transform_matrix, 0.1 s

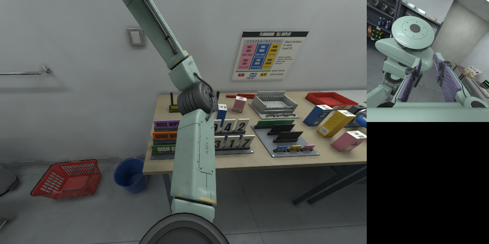R 430 132 534, -99 -11 -4, -12 89 43, 30. Base. Camera 241 1 455, 76 1 -65, 1 -100 0
matrix: 0.014 -0.120 -0.993 0.430 -0.433 0.894 -0.114 0.132 0.901 0.431 -0.040 0.534; gripper: 0.030
base: 0.000 0.000 0.000

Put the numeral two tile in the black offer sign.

matrix: -0.128 0.067 -0.989 0.423 -0.299 0.949 0.103 0.150 0.946 0.309 -0.102 0.510
